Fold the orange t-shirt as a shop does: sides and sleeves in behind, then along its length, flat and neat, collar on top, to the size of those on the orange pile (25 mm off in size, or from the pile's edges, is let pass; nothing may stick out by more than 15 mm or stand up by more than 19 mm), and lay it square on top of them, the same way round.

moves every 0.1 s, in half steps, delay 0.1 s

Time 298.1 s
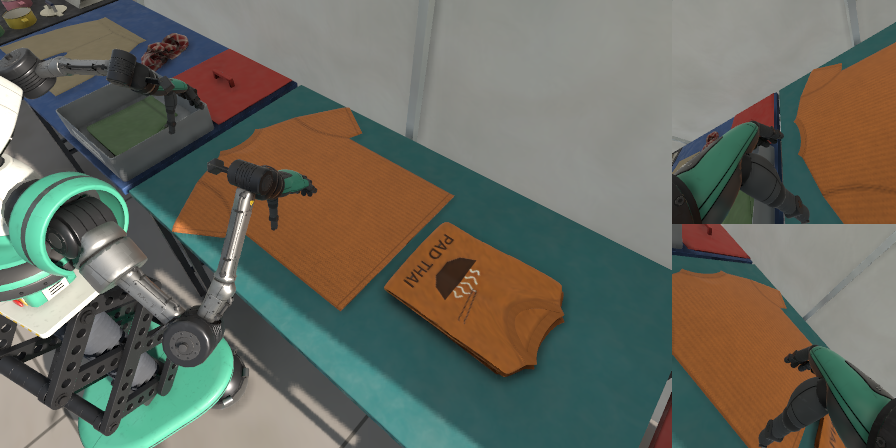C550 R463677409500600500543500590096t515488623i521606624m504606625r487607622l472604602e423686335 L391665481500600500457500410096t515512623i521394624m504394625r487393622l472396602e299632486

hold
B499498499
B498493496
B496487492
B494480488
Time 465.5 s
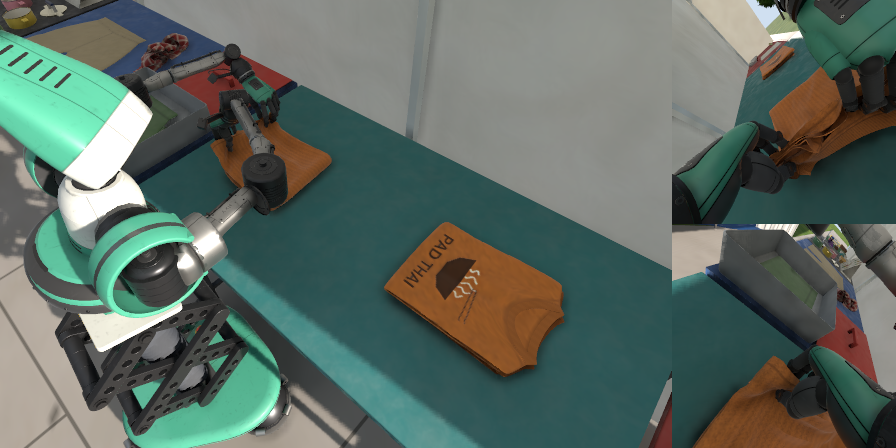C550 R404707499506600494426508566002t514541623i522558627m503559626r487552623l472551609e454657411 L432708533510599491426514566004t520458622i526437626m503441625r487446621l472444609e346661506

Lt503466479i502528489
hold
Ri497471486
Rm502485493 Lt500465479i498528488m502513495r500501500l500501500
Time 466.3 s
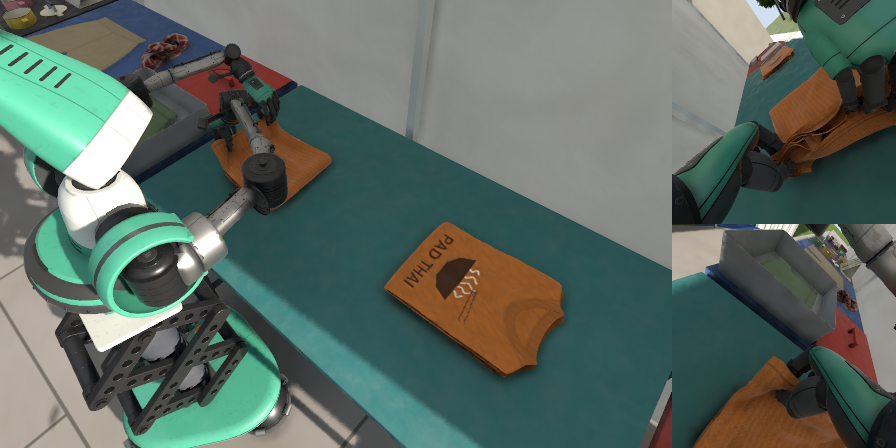C550 R404707499506600494426508566002t514541623i522558627m505558626r487552623l472551609e454657411 L432708534510599491426514566002t522456622i521437626m505442625r487447621l472445609e346662506

hold
Lr500501500l501501500
R500496498 L500496498t500463477i497529487
R503486494502500502500 L503486494500498500500
R506476489502498502500e516486488 L505474491
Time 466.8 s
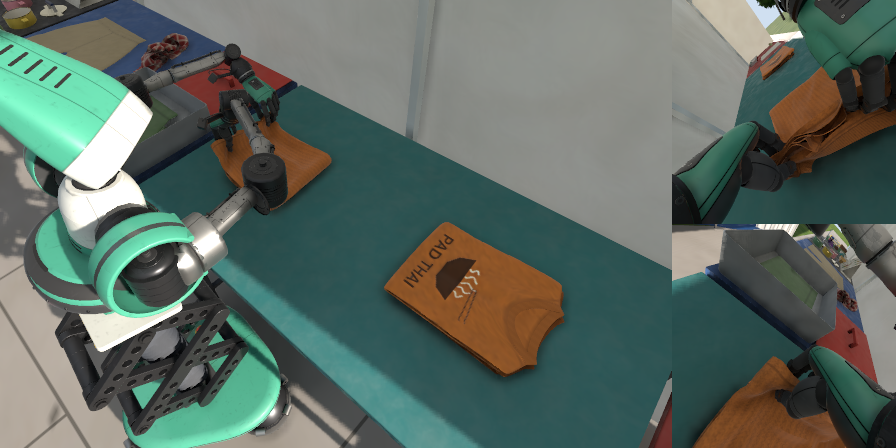C550 R404707499506600494426508566002t514541623i522558627m505558626r487551623l472551609e454657411 L432708533510599491426514566002t522457623i522437627m503442626r487448621l473447609e346661506

R510468485504498503500 L508466489500498500500
R510464485502498502500 L506462487498498498500m501514493
R510460485501498504500 L506460487
R508456483501496504500 L506456487498496498500e492482503
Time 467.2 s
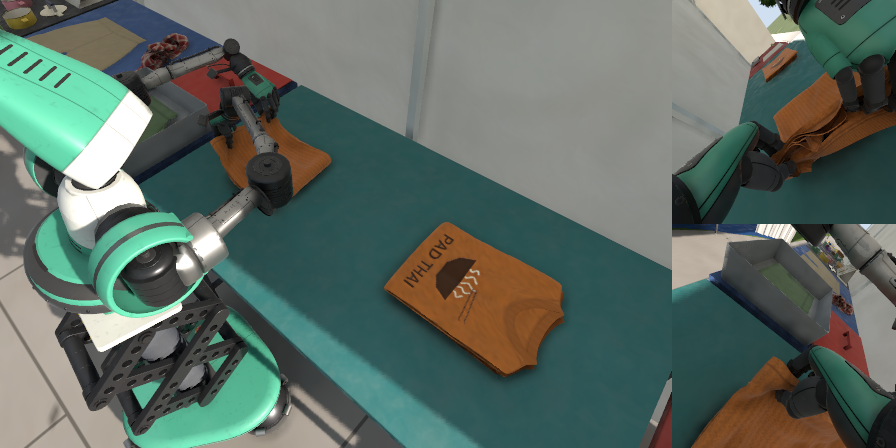C550 R406702496504600496425506566002t514541623i522558627m505558626r487551623l472551609e458655408 L433702531511599491425514565002t522457623i522437627m503442626r487448621l473447609e345660506

R511454481503496505500 L508452487498496498500e492478501
R511450481 L506448487496496497500
R509446481503498505500 L504446486496496497500
R508444483503496505500 L504444486499496496500
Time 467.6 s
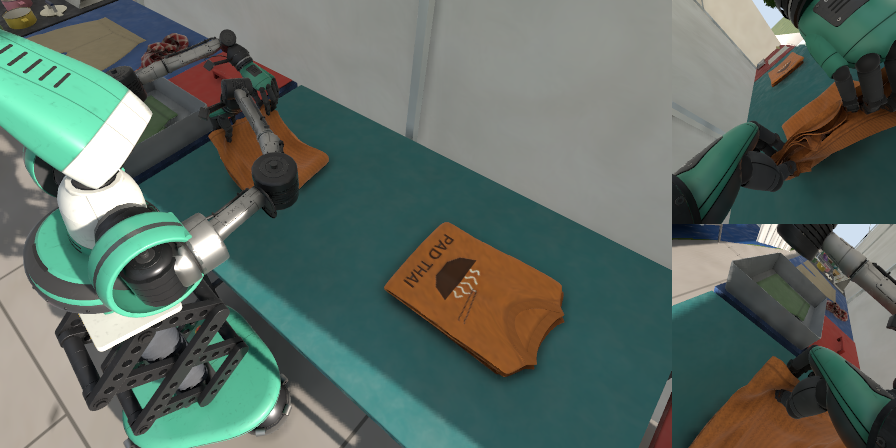C550 R408693493502600498423502564002t514541623i522558627m505559626r487551623l472551609e462652405 L435692529513599489424516563002t522457623i522437627m502443625r487449621l473447609e343656506

R506444485503496505500 L502444488499498496500
R504442486503496505500e510476489 L502440488498498498500
R500438486503496505500 L499438490496496497500
R500436488503496505500 L497438492496496497500
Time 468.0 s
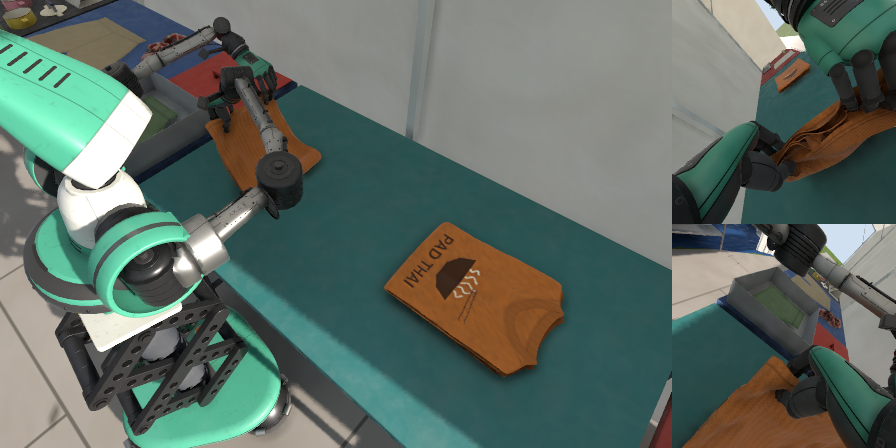C550 R409681490498600501422498562002t515541623i522558627m505559626r487551623l472551609e464649402 L435681526515598488423519561002t522457623i522437627m502443625r487449621l473447609e342653507

R497436490503496505500 L495436493498496498500
R497438492503496505500 L495436493498496498500e496474499
R495438491503496505500 L493438493e494476497
R495440493501498504500 L491440495498498498500e496478497
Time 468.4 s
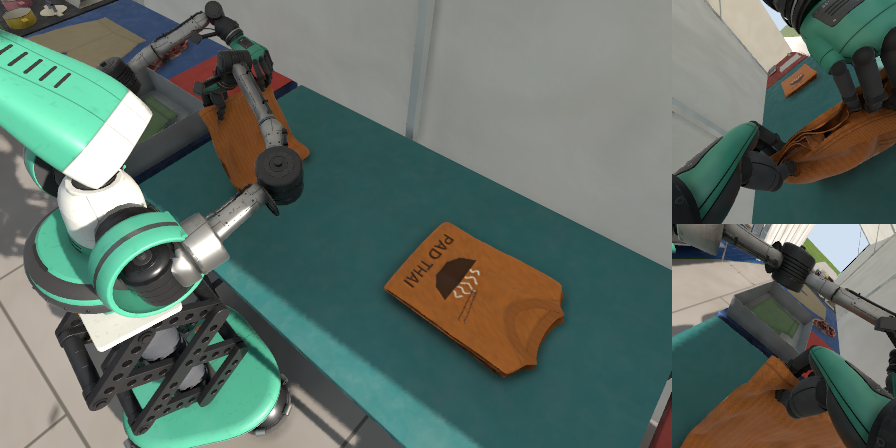C550 R408669488495600504420494560002t515541623i522558627m505559626r487551623l472551609e465644401 L435668525517598487421521558002t522457623i522437627m502443625r487449621l473447609e341649506

R493440493501498504500 L490440497498498498500e500478498
R493442495503498505500 L488444498498496498500
R493444495503496505500 L488446500498496498500
R492446497 L488446500
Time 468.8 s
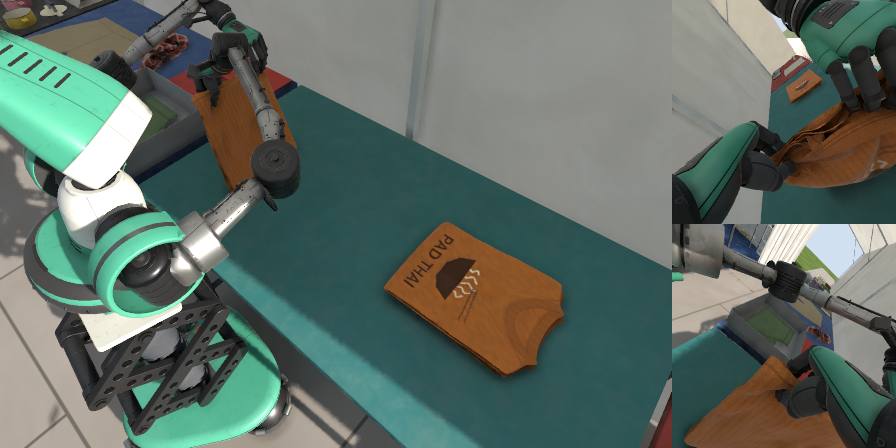C550 R407657487492600505419491558002t515541623i522558627m505559626r487551623l472551609e464640401 L433656524518597487421523557002t522457623i522437627m502443625r487449621l473447609e341645506

R492450497502498502500e490474501 L488450500498498498500
R490454499502498502500 L488454500
R492456499504498503500 L486458502498498498500
R490462499502498502500 L488460502
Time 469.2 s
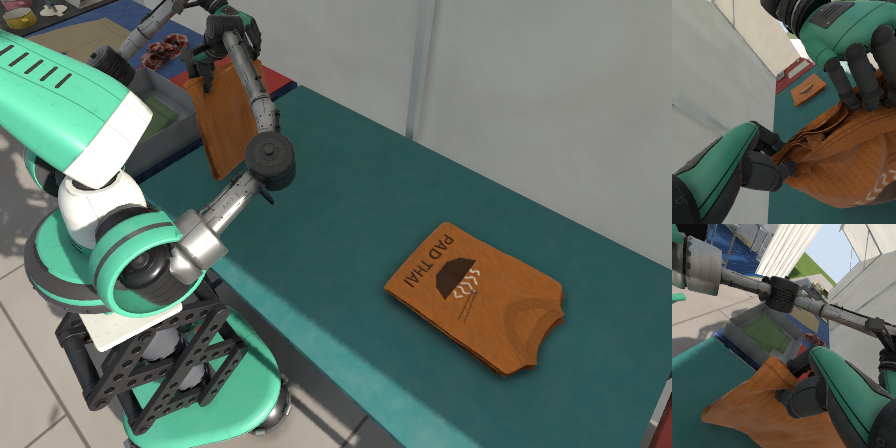C550 R406647487490599507419488557002t515541623i522558627m505559626r487551623l472551609e462635402 L430646524520597486420524555002t522457623i522437627m502443625r487449621l473447609e341642506

R492466499502498502500 L488466502500498500500i497530487
R492472499502498502500 L492472501500498500500
R496482499 L494484501
Lr500501500
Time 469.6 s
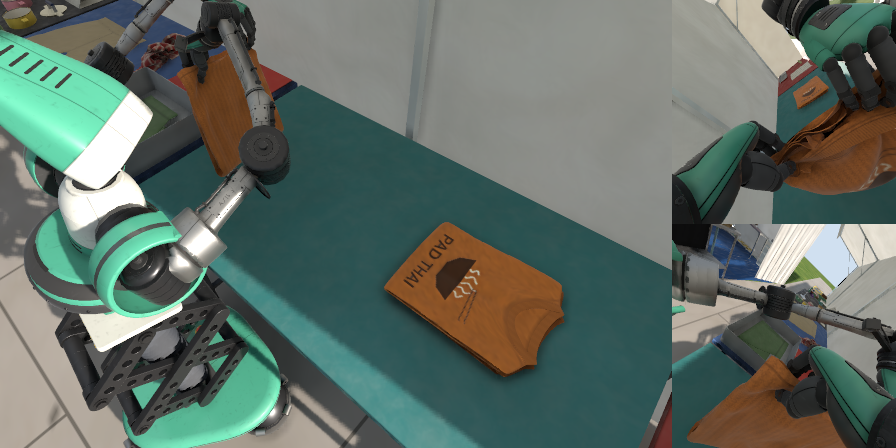C550 R404640487488599508418486556002t515541623i522558627m505559626r487551623l472551609e459633403 L428639525521597486420525554002t521456623i521437627m502443625r487449621l473447609e342639505

hold
hold
hold
hold
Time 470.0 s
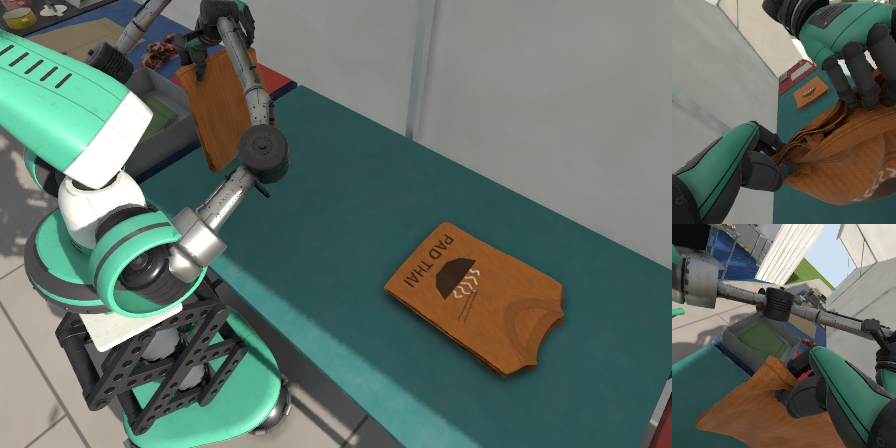C550 R404639487488599508418486555002t515541623i522558627m505559626r487551623l472551609e459632403 L428639525521597486420525554002t521456623i521437627m502443625r487449621l473447609e342639505

hold
hold
hold
hold
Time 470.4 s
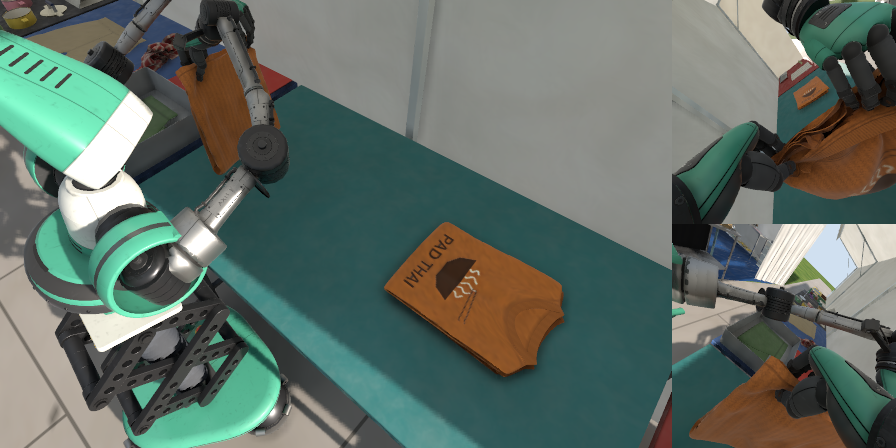C550 R404639487488599508418486555002t515541623i522558627m505559626r487551623l472551609e459632403 L428639525521597486420525554002t521456623i521437627m502443625r487449621l473447609e342639505

hold
hold
hold
hold
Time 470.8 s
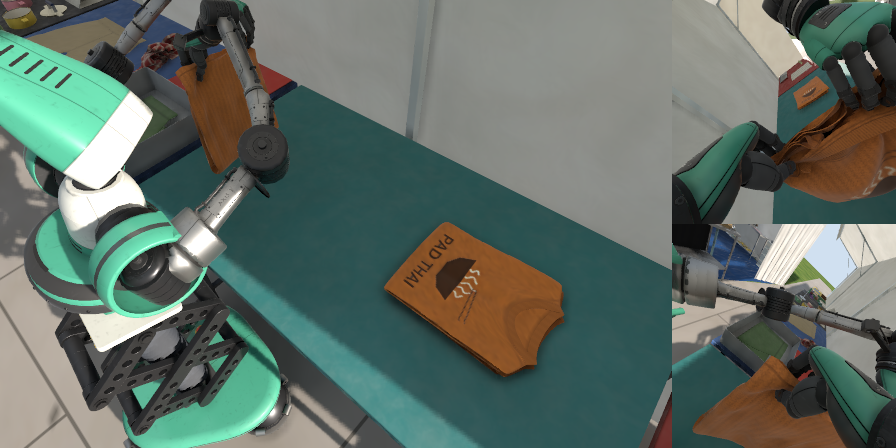C550 R404639487488599508418486555002t515541623i522558627m505559626r487551623l472551609e459632403 L428639525521597486420525554002t521456623i521437627m502443625r487449621l473447609e342639505

hold
hold
hold
hold
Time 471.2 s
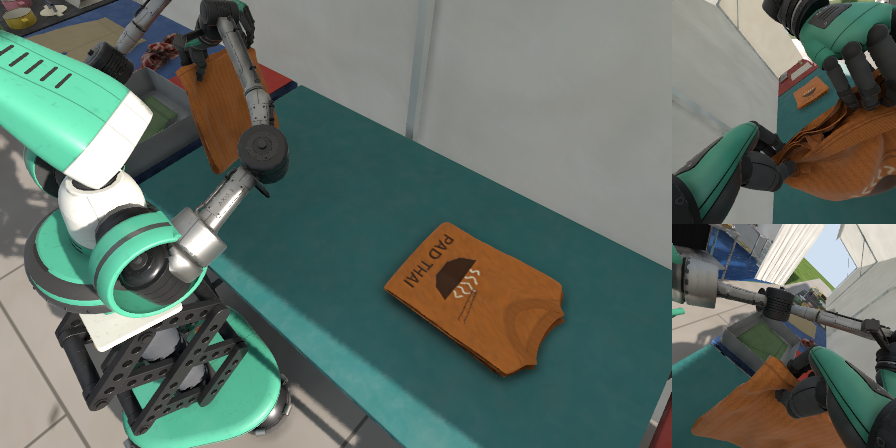C550 R404639487488599508418486555002t515541623i522558627m505559626r487551623l472551609e459632403 L428639525521597486420525554002t521456623i521437627m502443625r487449621l473447609e342639505

hold
hold
B501497500
B502490499
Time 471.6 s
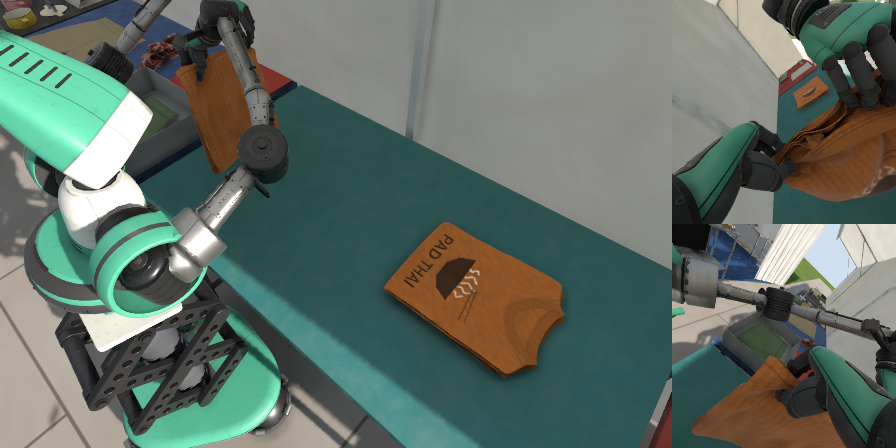C550 R404639487488599508418486555002t515541623i522558627m505559626r487551623l472551609e459632403 L428639525521597486420525554002t521456623i521437627m502443625r487449621l473447609e342639505

B504482498
L507498495500498500500 B506473496
B508466495
B509458495
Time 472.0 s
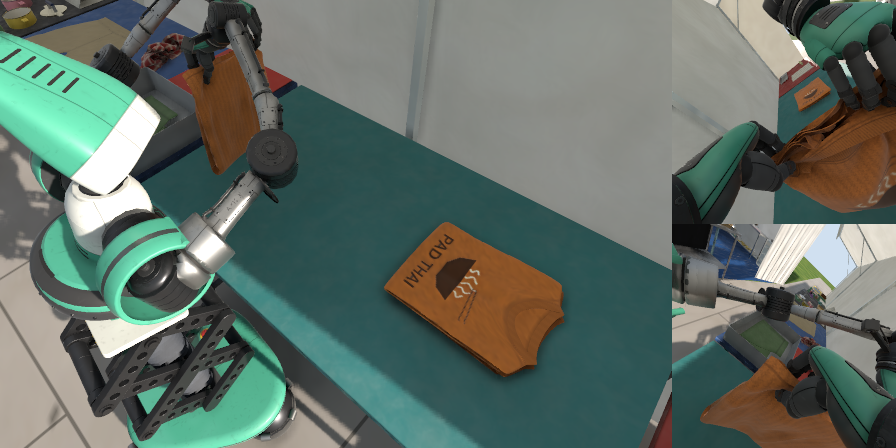C550 R411639482489599508418486556002t515541623i522558627m505559626r487551623l472551609e464632399 L435639520521597486420526554002t521456623i521437627m502443625r487449621l473447609e347639502

L503498496 B510452495
B511446494
B513441492
B514436492
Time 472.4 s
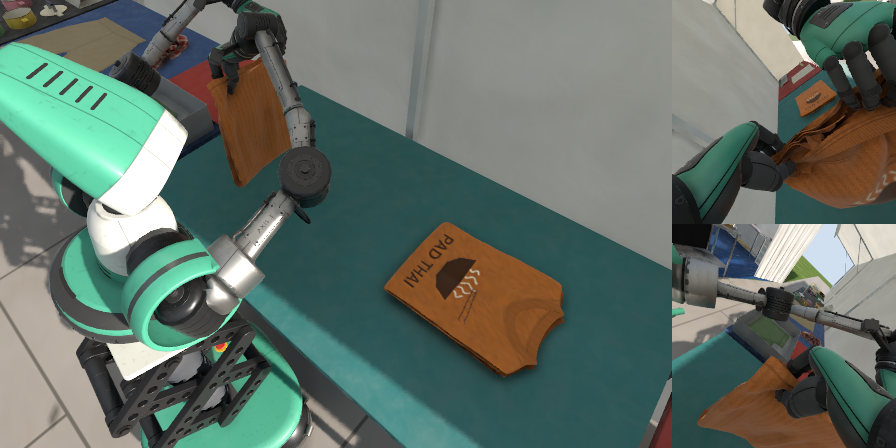C550 R429639469489599508419486557002t515541623i522558627m505559626r487551623l472551609e480632386 L454639506521597485421526555002t521456623i521437627m502443625r487449621l473447609e364639490

B515432492
B515429491
B516427490
B516426491
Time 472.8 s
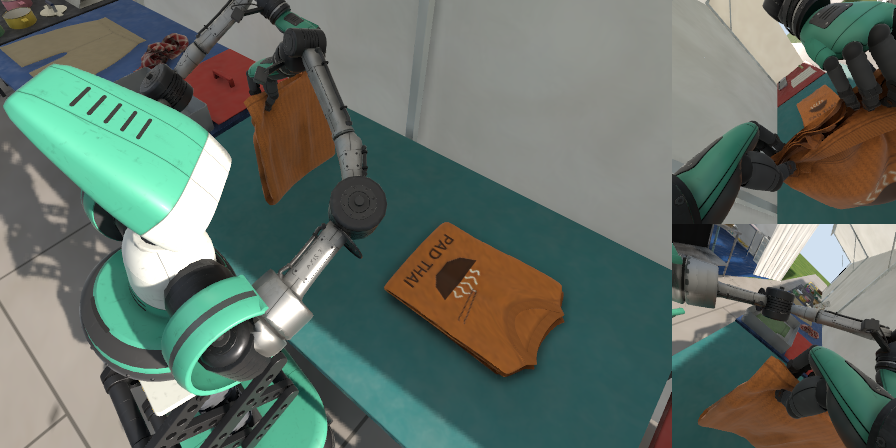C550 R455639450489599509421486559002t515541623i522558627m505559626r487551623l472551609e503632366 L480639487521597485422526557002t521456623i521437627m502443625r487449621l473447609e389639474

B516425491
B516425491
B516427491
B515429491
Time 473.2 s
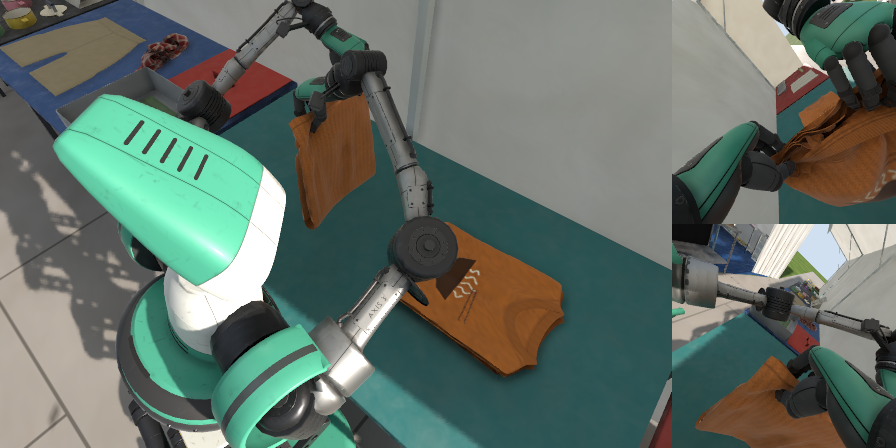C550 R481639429489599509422486561002t515541623i522558627m505559626r487551623l472551609e527632344 L508639465520597484424525559001t521456623i521437627m502443625r487449621l473447609e417639454

B514432491
B514436492
B513442493
B512447494
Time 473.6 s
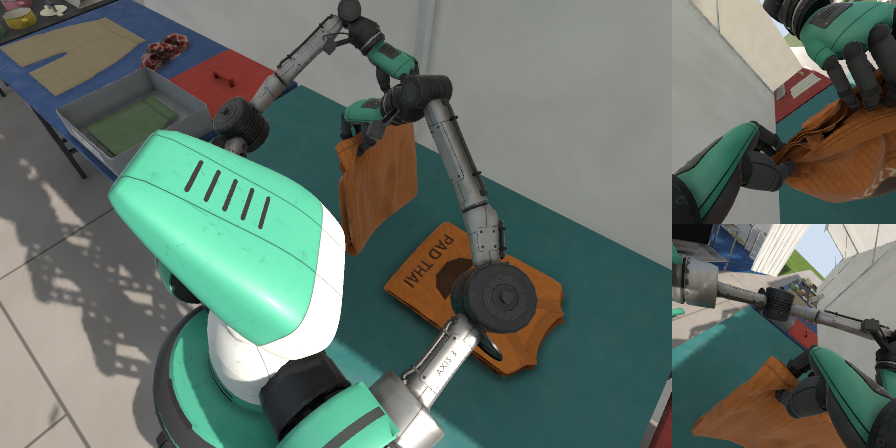C550 R505639409489599510424485563002t515541623i522558627m505559626r487551623l472551609e549633323 L532639445520597484425525561001t521456623i521437627m502443625r487449621l473447609e441639436

B510453494
Lm503513494 B509460495
B507468496
B506475497
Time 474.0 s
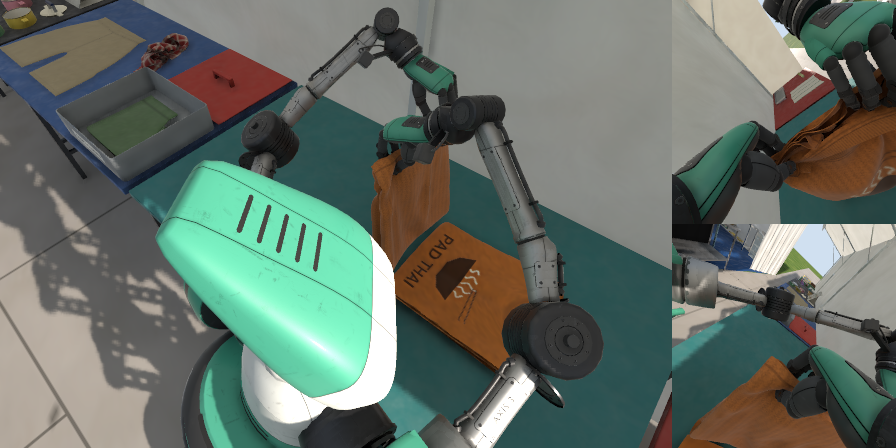C550 R521639396489599510425485564002t515541623i522558627m505559626r487551623l472551609e564633308 L549639431519597484426525562002t521456623i521437627m503443626r487449621l473447609e458639423

B504483498
B502491499
hold
hold
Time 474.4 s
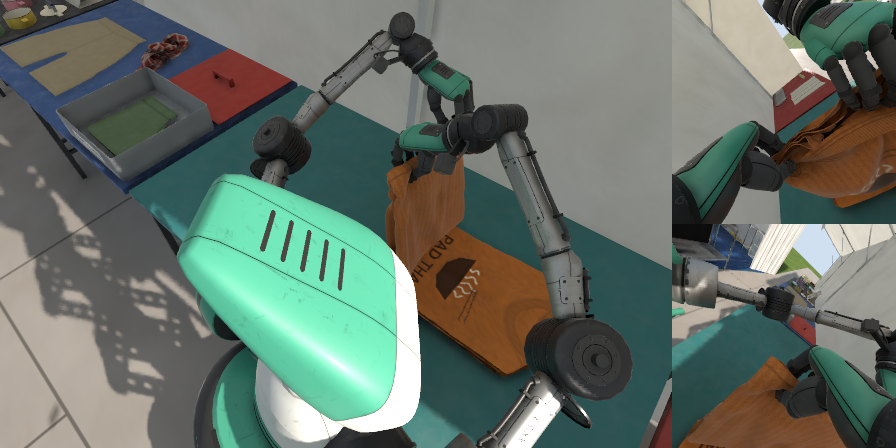C550 R526639391489599510425485565002t515541623i522558627m505559626r487551623l472551609e570633302 L554639426519597484426525563002t522456623i521437627m505443626r487449621l473447609e465639417

hold
hold
hold
hold
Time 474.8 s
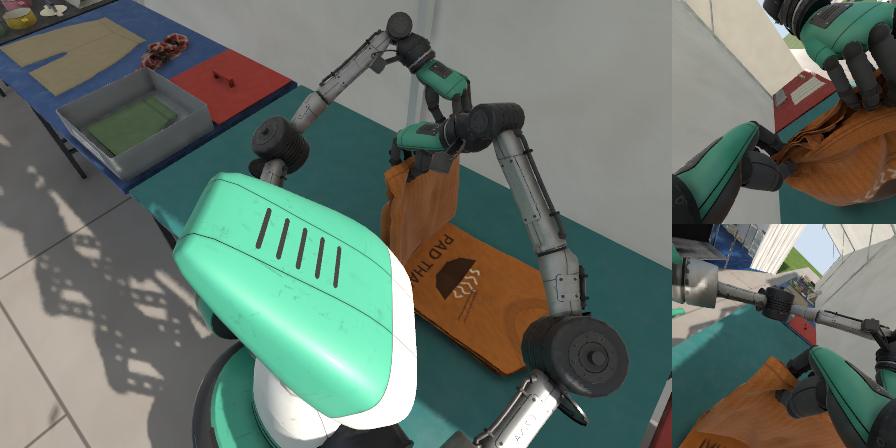C550 R525639392489599510425486565002t515541623i522558627m505559626r487551623l472551609e570632302 L553639427520597484426526562002t522456623i521437627m505443626r487449621l473447609e465639417

hold
hold
hold
hold
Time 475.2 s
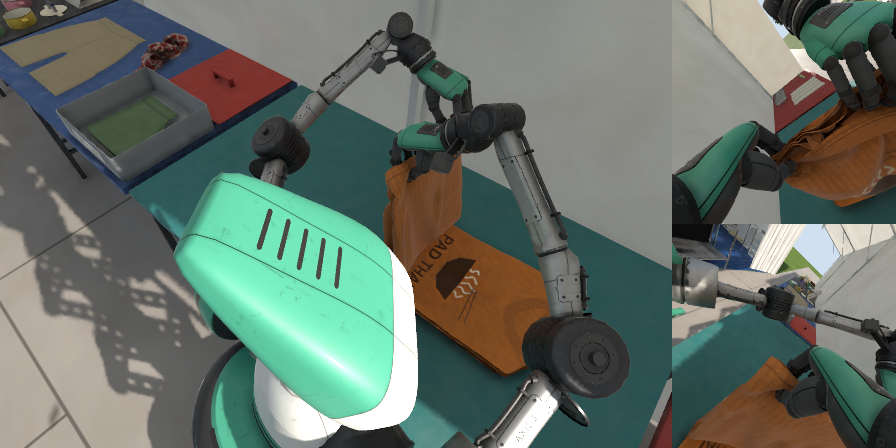C550 R525639392489599510425486565002t515541623i522558627m505559626r487551623l472551609e570632302 L553639427519597484426526562002t522456623i521437627m505443626r487449621l473447609e465639417

hold
hold
hold
hold
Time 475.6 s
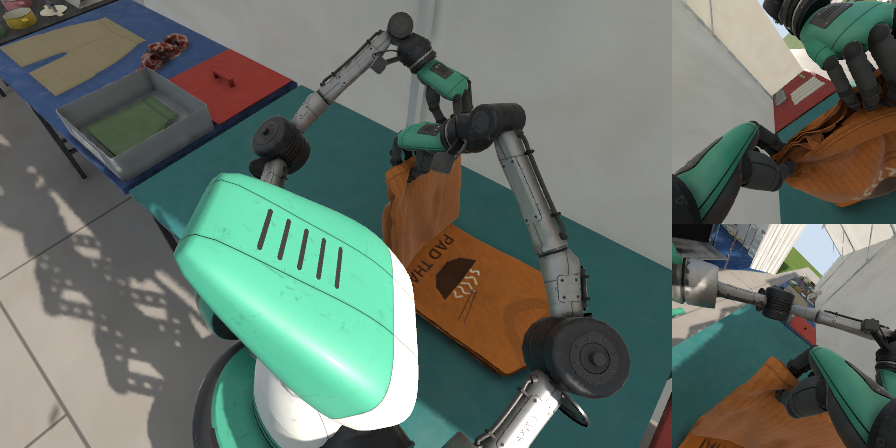C550 R525639392489599510425486565002t515541623i522558627m505559626r487551623l472551609e570632302 L553639427519597484426525562002t522456623i521437627m505443626r487449621l473447609e465639417

hold
hold
hold
hold
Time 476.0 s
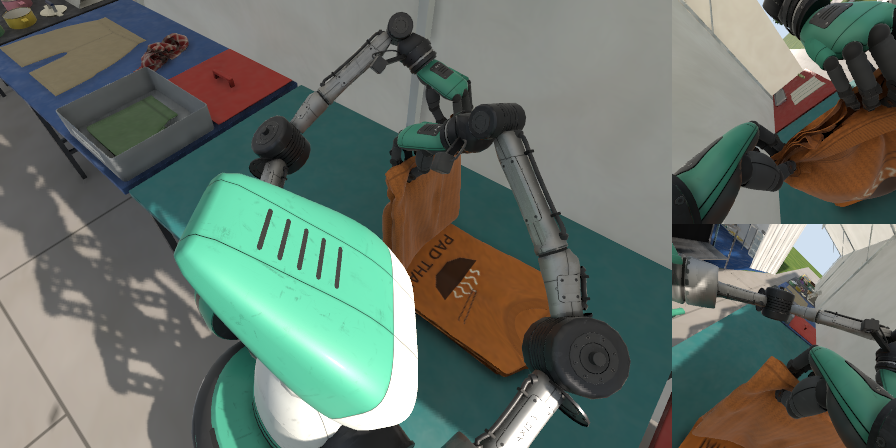C550 R525639392489599510425486565002t515541623i522558627m505559626r487551623l472551609e570632302 L553639427519597484426525562002t522456623i521437627m505443626r487449621l473447609e465639417

hold
hold
hold
hold
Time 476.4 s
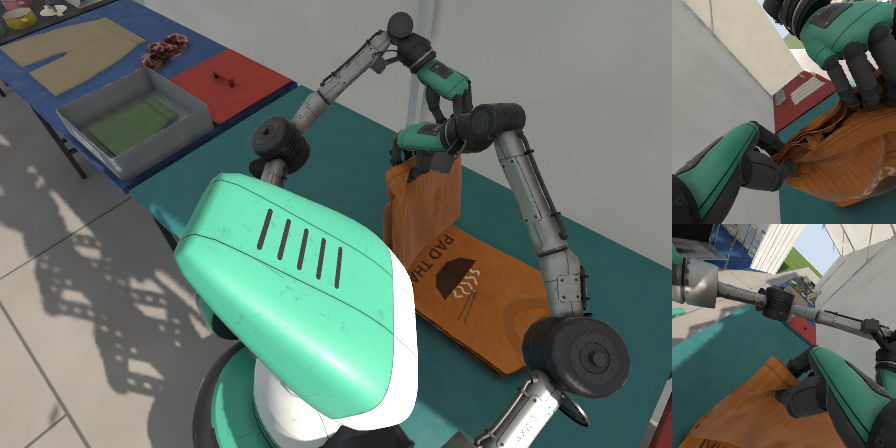C550 R525639392489599510425486565002t515541623i522558627m505559626r487551623l472551609e570632302 L553639427519597484426525562002t522456623i521437627m505443626r487449621l473447609e465639417

hold
hold
hold
R494502503 L494502503
